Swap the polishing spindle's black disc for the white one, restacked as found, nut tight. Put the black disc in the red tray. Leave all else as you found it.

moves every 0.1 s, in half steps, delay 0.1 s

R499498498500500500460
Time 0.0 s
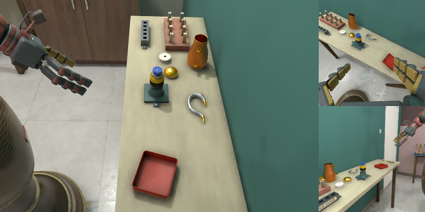C551 R451627378567573516547476415132e329509348

R503498501500498500460
R508496506498494501460
R518496515494486502500
R530498528489478506500
R542500537487472506460
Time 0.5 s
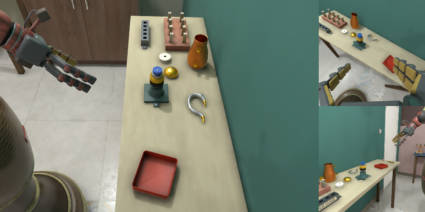C551 R454627382564575519555473421125e335507350

R548500541485466507460
R546498542485464507460
R541496541485464507460
R541496539485464507460
R540498537485464505461
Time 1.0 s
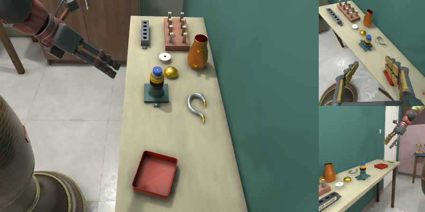C551 R466628392551582525577469445080e356501355

R540498537485464505500
R538500538485464507500
R537500536484464508500
R537502536484464508500
R537502536485464507500
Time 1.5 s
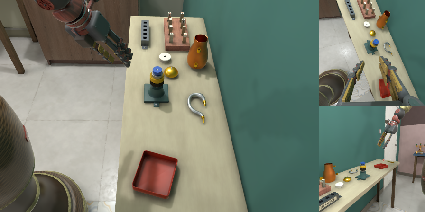C551 R476629402537589527592469476051e374500360

R537504536485464507500
R537504534485464505500
R537504534485464505500
R537506534485464507500
R537508534485464507500
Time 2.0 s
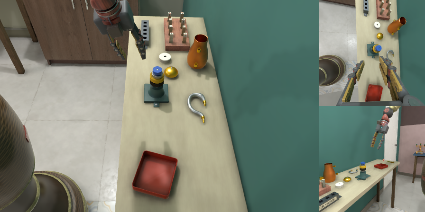C551 R486631411523594523596474511051e390504367

R537512534485464507500
R537514534485466507500
R537516536485466505500
R537518534485464505500
R536522532485464505500
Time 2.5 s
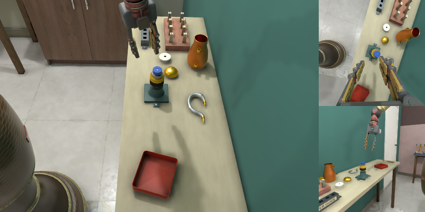C551 R496635420511598515589484543051e406511376

R534528533485464507500
R531536530485466507500
R527542523485466507500
R518542515487472504500
R511536507491478503500
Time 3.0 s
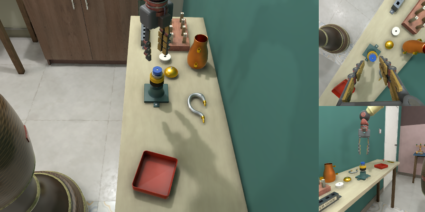C551 R504646427501600502572498569051e420523386

R503524501494486502500
R499516498498490501500
R499508498
hold
hold
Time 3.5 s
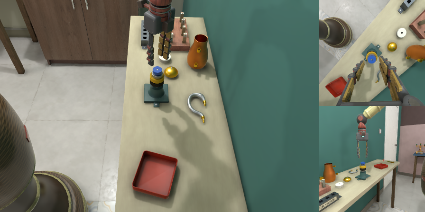C551 R504650428500600500568500574051e423526388

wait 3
R499496496
R496494495
R496492495
hold
R499496496
hold
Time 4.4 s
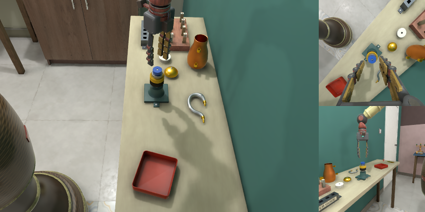C551 R504649427500600500568500573051e422526388

hold
R501508496500516500500
R503520495498532501500
R503534495498542501500
R503538497500542500500
R501536496500542500500
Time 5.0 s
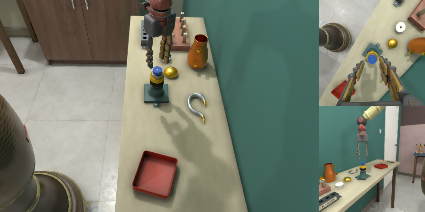C551 R505656427500600500584501554051e425529389

R498526494500546500500
R499514496499560498500
R497504497499578498500
R497500499500588500500
R499500498500590500500
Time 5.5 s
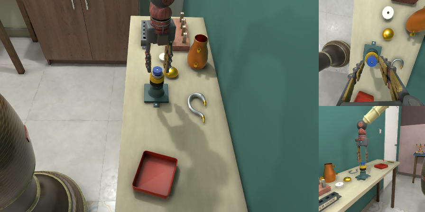C551 R505660427500600500600500508051e426531389

R499502498500590500500
R499502498500590500500
R497502497500590500500
R499500496500584500500
R499498496500556500500
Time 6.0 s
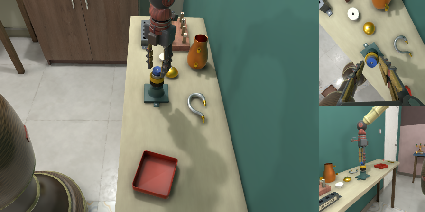C551 R505661427500600500576500435051e427532389

R499496498
R499498498500504500500
hold
hold
R497500499
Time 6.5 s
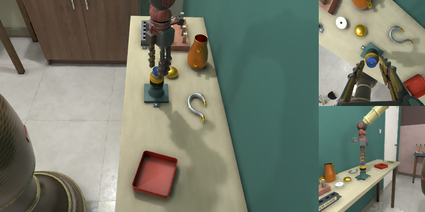C551 R505662427500600500564500423051e427532390

R497504499500500500474
hold
hold
hold
hold
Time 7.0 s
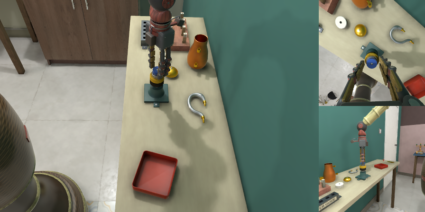C551 R505663427500600500564500423047e427532390

hold
hold
R499498496
hold
hold
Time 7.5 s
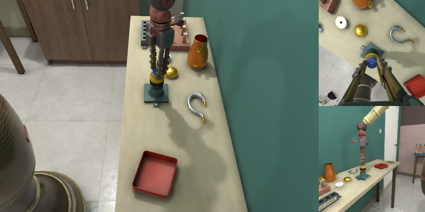C551 R505663427500600500564500423033e427532390

hold
hold
R499498496500492500500
R499498496499454498500
R499498496501410497500
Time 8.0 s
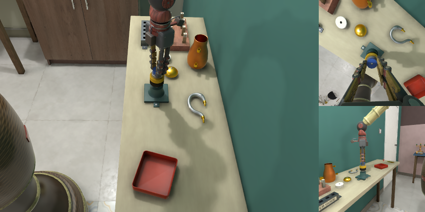C551 R505663427500600500571500430033e427532390

R499498496502384499500
R499498496502380499500
R499498496502380499500
R499498498502380499500
R499498498502380499500
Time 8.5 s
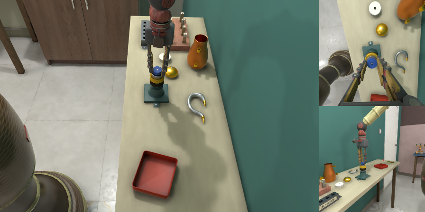C551 R505663427500600499599500514033e427533390

R499498498502380499500
R499498498504380499500
R499498496504380501500
R499498496503380501500
R497498497503380501500
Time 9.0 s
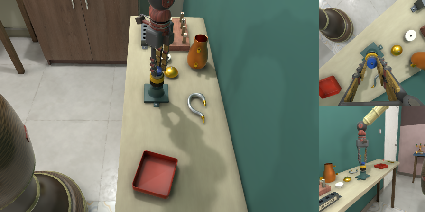C551 R505662427500600499528501596033e427533390

R497498497504380501500
R497498497503380501500
R497498497503380501500
R497498497503380501500
R497498497503380501500
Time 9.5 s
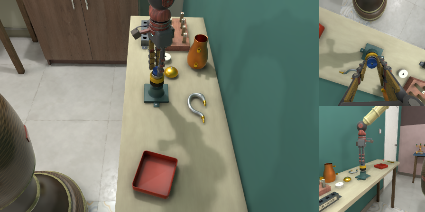C551 R505662427501600499440501580033e427532390

R497498497503380503500
R497498497503380503500
R497498497503380503500
R499498496503382503500
R499498496501382504500
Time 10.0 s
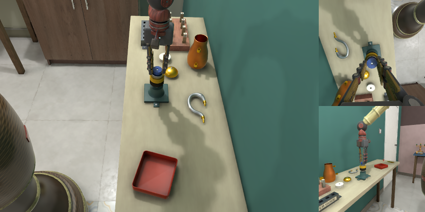C551 R505662427501600500401501488033e426532390

R499498496501380502500
R499498496501380502500
R499498496501380502500
R499498496501380502500
R499498496500380500500
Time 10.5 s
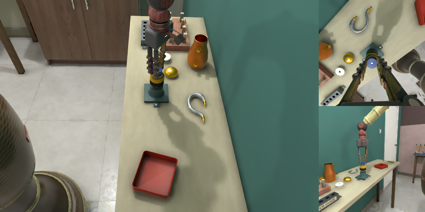C551 R505662427501600500469501405033e427532390

R499498496500388500500
R499498496500426500500
R499498496500468500500
hold
hold
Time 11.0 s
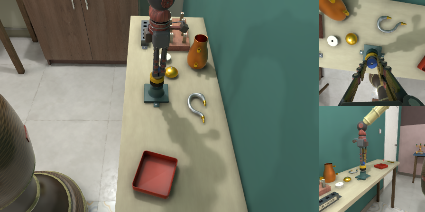C551 R505662427500600500522500403033e427532390

R499498496500500500510
hold
hold
hold
R499496498500502500500
hold
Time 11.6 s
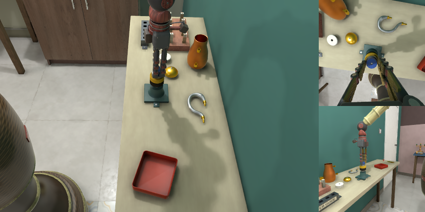C551 R505663427500600500522500402043e427532390

R499494498500508500500
R499496498500546500500
R499496498500590500500
R499496498500614500500
R499496498498620501500
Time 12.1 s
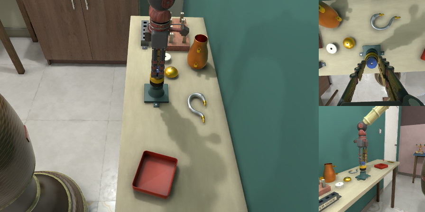C551 R505662427500600500472500404043e427532390

R499496496498620501500
R499498498500620500500
R499496498500620500500
R499496496500620500500
R499496496500620500500
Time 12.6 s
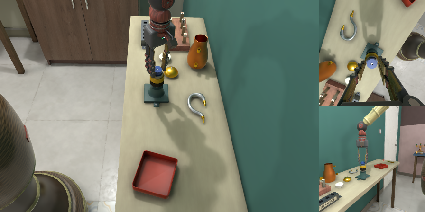C551 R505662427500600500403500476043e427532390

R499498496500620500500
R497496499498620501500
R497496499499620503500
R499496498500622500500
R499498496500622500500
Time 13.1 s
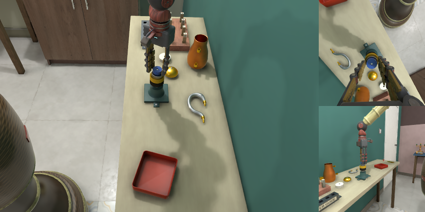C551 R505662427500600500430500572043e427532390

R499496496500620500500
R499496498500620500500
R499496498500620500500
R497498499500620500500
R497498497501620502500
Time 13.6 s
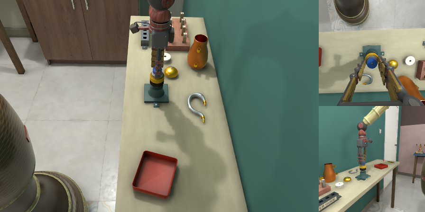C551 R505662427500600500527500596043e427532390

R499496496501620502500
R499496496500620500500
R499496498498620501500
R497496499498620501500
R499496498500620500500
